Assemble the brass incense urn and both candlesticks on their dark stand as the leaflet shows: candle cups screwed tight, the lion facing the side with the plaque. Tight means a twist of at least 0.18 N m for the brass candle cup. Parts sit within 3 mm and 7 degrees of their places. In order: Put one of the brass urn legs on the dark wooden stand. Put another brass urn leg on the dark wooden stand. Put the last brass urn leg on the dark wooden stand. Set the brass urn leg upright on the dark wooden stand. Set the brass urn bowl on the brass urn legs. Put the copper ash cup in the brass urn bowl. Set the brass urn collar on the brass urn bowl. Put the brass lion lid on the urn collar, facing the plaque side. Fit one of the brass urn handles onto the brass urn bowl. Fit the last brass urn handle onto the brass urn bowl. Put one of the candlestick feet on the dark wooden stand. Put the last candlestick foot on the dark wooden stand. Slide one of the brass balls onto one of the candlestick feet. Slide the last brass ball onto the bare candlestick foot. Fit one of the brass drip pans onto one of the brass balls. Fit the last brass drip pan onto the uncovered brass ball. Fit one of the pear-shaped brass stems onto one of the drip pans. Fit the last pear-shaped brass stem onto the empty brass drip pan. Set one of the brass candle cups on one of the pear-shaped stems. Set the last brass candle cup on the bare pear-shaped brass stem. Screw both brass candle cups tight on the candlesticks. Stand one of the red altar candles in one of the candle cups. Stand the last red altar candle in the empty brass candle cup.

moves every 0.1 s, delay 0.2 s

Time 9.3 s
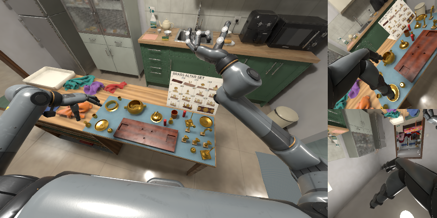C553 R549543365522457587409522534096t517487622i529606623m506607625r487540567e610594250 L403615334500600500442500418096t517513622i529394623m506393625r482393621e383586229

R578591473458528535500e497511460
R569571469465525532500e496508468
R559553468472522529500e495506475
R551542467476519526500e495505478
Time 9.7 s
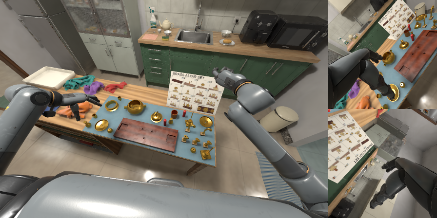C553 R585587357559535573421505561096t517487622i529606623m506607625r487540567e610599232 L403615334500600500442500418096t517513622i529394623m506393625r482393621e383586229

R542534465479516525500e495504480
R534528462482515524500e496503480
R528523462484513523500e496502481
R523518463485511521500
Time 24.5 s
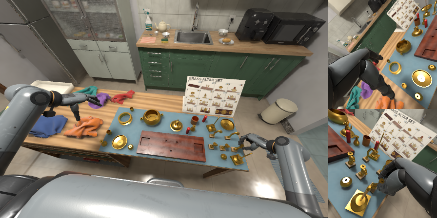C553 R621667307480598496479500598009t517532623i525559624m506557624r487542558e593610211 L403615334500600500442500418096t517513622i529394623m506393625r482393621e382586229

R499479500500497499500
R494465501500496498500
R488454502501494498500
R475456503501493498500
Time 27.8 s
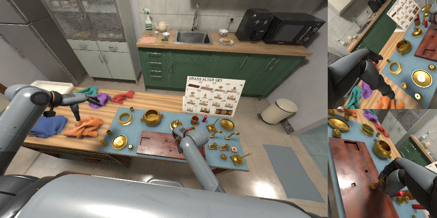C553 R521664317501600499457501590009t517532623i525558624m506556624r486543557e564621214 L403615334500600500442500418096t517513622i529394623m506393625r482393621e383586229

R497500495500518500500e496499494
R497499495500518500500e494499495
R496499495500519500500e498500499
R496500495501519500500e503501503
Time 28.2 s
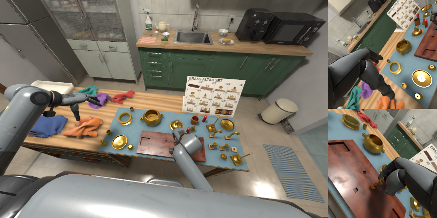C553 R520664315501600499484501599009t517532623i525558624m506556624r486543557e563621211 L403615334500600500442500418096t517513622i529394623m506393625r482393621e382586229

R496500495501519500500e502501505
R497499495500519500500e496501505
R497500495500518500500e496502507
R496500495500518500500e500503511
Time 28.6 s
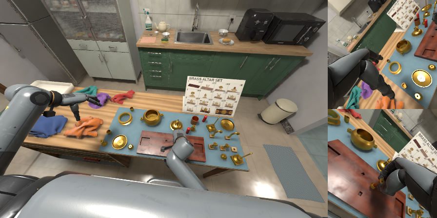C553 R518664313501600500513500599009t517532623i525558624m506556624r486543557e563621212 L403615334500600500442500418096t517513622i529394623m506393625r482393621e382586229

R496499495500519500500e502503515
R496499496500519500500e501502517
R497500495500518500500e500502517
R497499495500518500500e499502518
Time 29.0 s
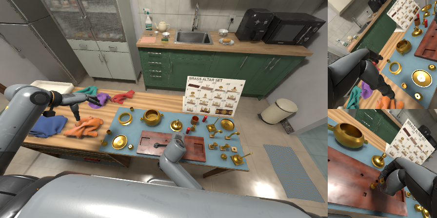C553 R516664311501600500541500591009t517532623i525558624m506556624r486543557e564622218 L403615334500600500442500418096t517513622i529394623m506393625r482393621e383586229

R497499495500519500500e491502513
R496499495500519500500e481502506
R496500495499519500500
R497500495500519500500
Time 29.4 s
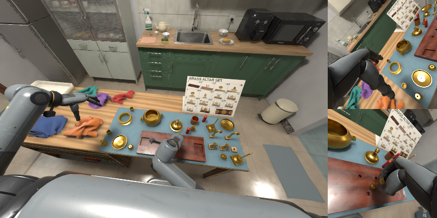C553 R515664308500600501565499576009t517532623i525558624m506556624r486543557e560623223 L403615334500600500442500418096t517513622i529394623m506393625r482393621e382586229

R496499495500518500500
R496499495500518499500
R497499496500519499500e479498504
R497500495500519500500e487499510
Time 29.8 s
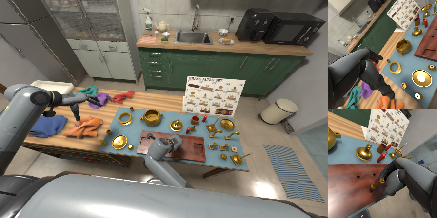C553 R513664306501600500584499555009t517532623i525558624m506556624r486543557e549623223 L403615334500600500442500418096t517513622i529394623m506393625r482393621e383586229

R497500495500518500500e493500514
R497500495500517500500e494500514
R497499495500516500500e492499511
R498500496500511500500
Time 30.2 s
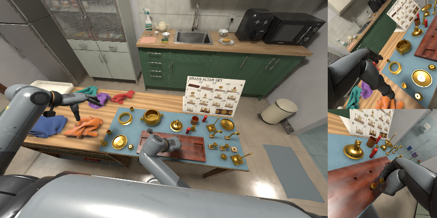C553 R512664304501600501596499527009t517532623i525558624m506556624r486543557e545623228 L403615334500600500442500418096t517513622i529394623m506393625r482393621e383586229

R499502497499506500500
hold
Rt501515496
hold
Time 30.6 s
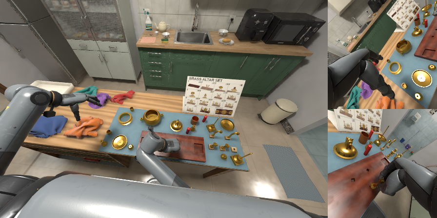C553 R511665303501600500598499518009t517532623i525558624m506556624r486543557e542622229 L403615334500600500442500418096t517513622i529394623m506393625r482393621e383586229

hold
R500499499
hold
hold
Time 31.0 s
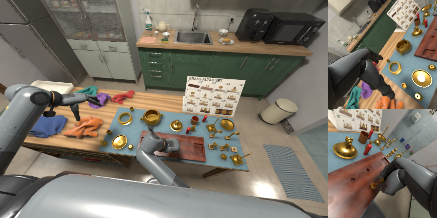C553 R511664303501600500598499519009t517532623i524558624m506556624r486543557e542622229 L403615334500600500442500418096t517513622i529394623m506393625r482393621e383586229

hold
R501500501
R501500503499500501500
R501500502
R501501500
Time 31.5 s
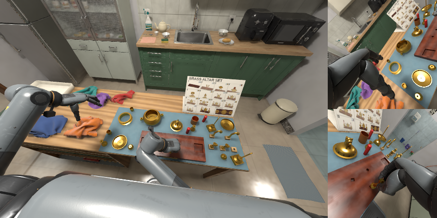C553 R512665303500600499598500519009t517532623i524558624m506556624r486543557e542622229 L403615334500600500442500418096t517513622i529394623m506393625r482393621e383586229

R502503499
R502503499e505501502
R502503500e506501504
R501503500e504501503
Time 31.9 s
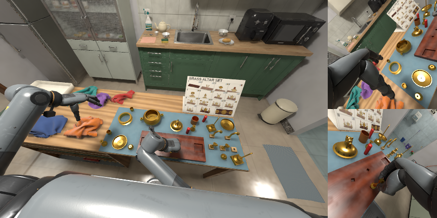C553 R512666303500600499598500519009t517532623i524558624m506556624r486543557e543622229 L403615334500600500442500418096t517513622i529394623m506393625r482393621e383586229

R500503500e503501502
R500503500e503501503
R500503500e503500503
R500503500e503500503
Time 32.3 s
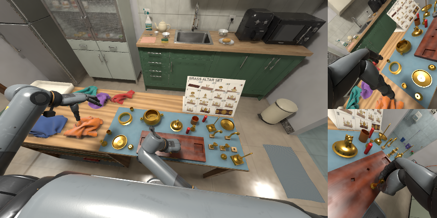C553 R512667303500600499598500519009t517532623i524558624m506556624r486543557e545623230 L403615334500600500442500418096t517513622i529394623m506393625r482393621e383586229

R500504500e503500503
R500504500e504501503
R500503500e503501502
R500500500
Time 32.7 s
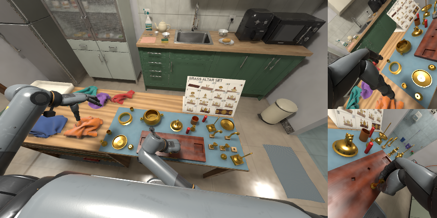C553 R512668303500600499598500519009t516531623i524557624m506556623r486543557e546623232 L403615334500600500442500418096t517513622i529394623m506393625r482393621e383586229

hold
Rt503516495i499491497
hold
hold
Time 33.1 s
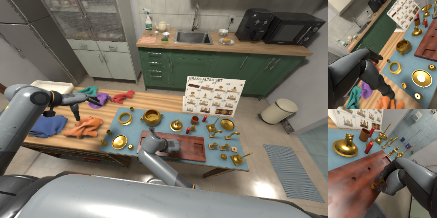C553 R512668303500600499598500519009t517531623i524557624m506556623r486543557e547623232 L403615334500600500442500418096t517513622i529394623m506393625r482393621e383586229

hold
R501500499t503515495
Rt501507498i500496498m500496498
Rt500499500i500501500m500501500
hold
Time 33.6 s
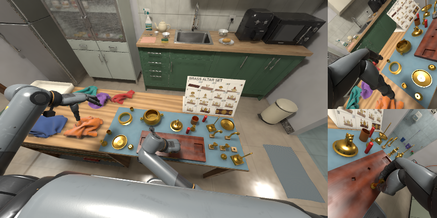C553 R512668303500600499598500519009t517531623i524557624m506556623r486543557e547623232 L403615334500600500442500418096t517513622i529394623m506393625r482393621e383586229

R500499500t500499500i500502500m500502500e497499498
R500495500t500498500i500502500m500503500e493499495
R500489500t500497500i500503500m500504500e490498492
R500481500500497500500t500491500i501511500m500512501r500499504e489498489
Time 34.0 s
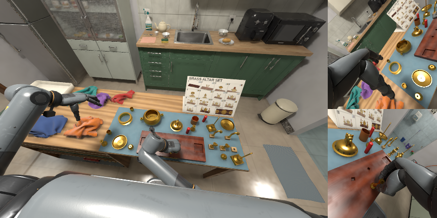C553 R512667303500600499598500519014t517528623i525560624m506558624r486543557e545623231 L403615334500600500442500418096t517513622i529394623m506393625r482393621e383586229

R501474501500493500500t500491500i501512500m500513501r500499505e492498489
R502472502500484500500t500494500i501509500r500499505e509502495
R504473504500476500500t500499500r500499505e526504501
R508479507500470500500r500499505e537504504
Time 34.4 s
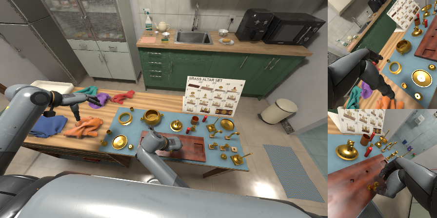C553 R513657304500600499595500531035t517520623i526572624m506571624r487541561e544622227 L403615334500600500442500418096t517513622i529394623m506393625r482393621e383586229

R512484511500466500500
R515489514500464500500
R516493516500464500500
R518498516500464500500e554490503
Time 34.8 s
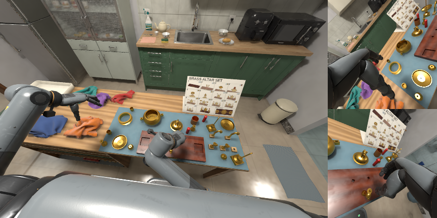C553 R518649309501600499563500578036t517520623i526573624m506572625r487540566e562623229 L403615334500600500442500418096t517513622i529394623m506393625r482393621e382586229

R519501517501464501500e556485503
R520503517500464501500e554480503
R521504516500464501500e552476504
R522504514500464501500e552470505
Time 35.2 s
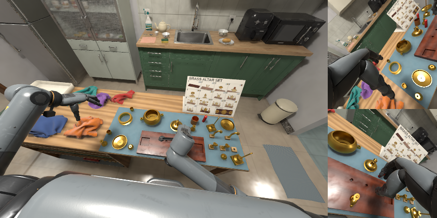C553 R525650315502600499520500598036t517520623i526573624m506572625r487540566e585617230 L403615334500600500442500418096t517513622i529394623m506393625r482393621e383586229

R522505513500464501500
R523505512500464501500
R525504510500464501500
R525504508499465502500
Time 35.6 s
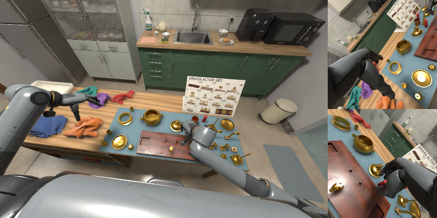C553 R534652321502600500465501594036t517521623i526573624m506572625r487540566e606603234 L403615334500600500442500418096t517513622i529394623m506393625r482393621e383586229

R526505507499465502500
R527505506499464501500
R528504505499465500500
R528504504499465500500
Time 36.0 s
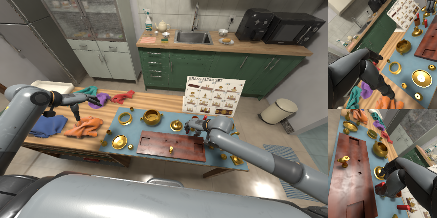C553 R545654323501600500421501561036t517521623i526573624m506572625r487540566e620581245 L403615334500600500442500418096t517513622i529394623m506393625r482393621e382586229

R527504502499465501500
R525503500499464501500
R524504498499464501500
R524504496499464501500
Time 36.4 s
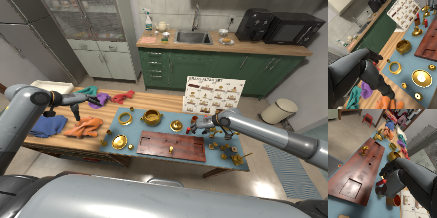C553 R557655324501600501401501512036t517521623i526573624m506572625r487540566e622571254 L403615334500600500442500418096t517513622i529394623m506393625r482393621e383586229

R524504494498463500500
R524504492498463500500
R524504490499464500500
R523505489499464499500
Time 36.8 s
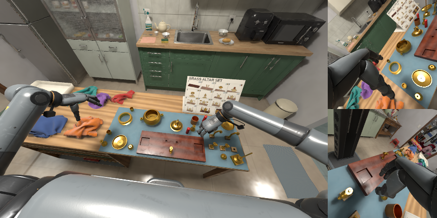C553 R567657322500600501409500458036t517521623i526573624m506572625r487540566e619573261 L403615334500600500442500418096t517513622i529394623m506393625r482393621e382586229

R522505488499464499500
R522505487499464499500
R521506487499464499500e496495511
R520509488499467498500e497494510
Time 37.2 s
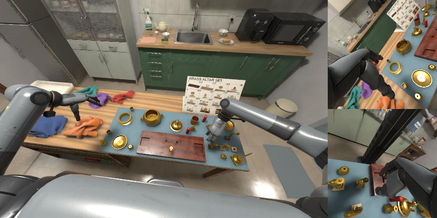C553 R577659316499600501445501417036t517521623i526573624m506572625r487540566e616574265 L403615334500600500442500418096t517513622i529394623m506393625r482393621e383586229

R518510490499471498500
R512509492499480499500
R507507495500489500500
R503505497500495499500
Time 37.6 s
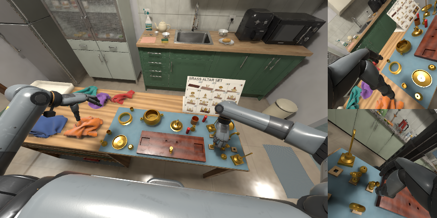C553 R584663312500600500485500401036t517521623i526573624m506572625r487540566e616573267 L403615334500600500442500418096t517513622i529394623m506393625r482393621e383586229

R501502499
hold
hold
hold
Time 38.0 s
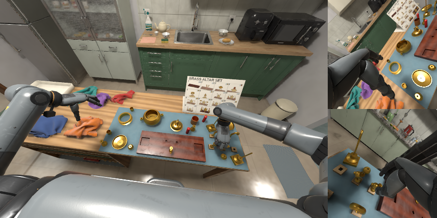C553 R585664311501600500488500401036t517521623i526573624m506572625r487540566e615573267 L403615334500600500442500418096t517513622i529394623m506393625r482393621e383586229

R500496500500503500500
R500493500500506500500
R500491500500514500500
R499490500500522501500
R500490499500529500500
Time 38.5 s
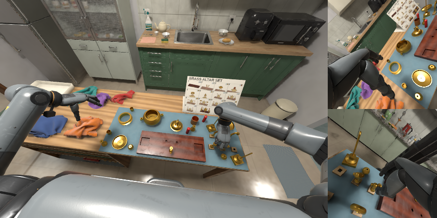C553 R585661312501600500477501403036t517521623i526573624m506572625r487540566e617572266 L403615334500600500442500418096t517513622i529394623m506393625r482393621e383586229

R500492499500533500500
R500493499500535500500
R500493500500535501500e511487482
R499493500500535501500
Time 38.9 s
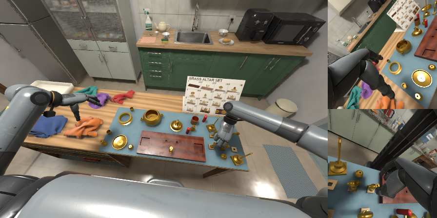C553 R585658311501600500440501420036t517521623i526573624m506572625r487540566e621569259 L403615334500600500442500418096t517513622i529394623m506393625r482393621e383586229

R499493500500535500500
R499493499500535500500
R499494499501534501500
R499496499501534501500
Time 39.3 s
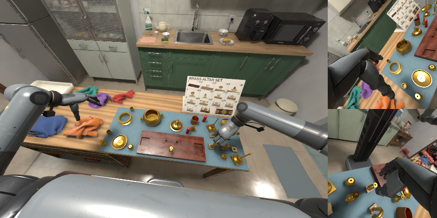C553 R584654311501600499405501468036t517521623i526573624m506572625r487540566e625562249 L403615334500600500442500418096t517513622i529394623m506393625r482393621e383586229

R499498499500535500500
R499502499500535500500
R500505500501535500500e503482484
R500506499501534500500e502482488
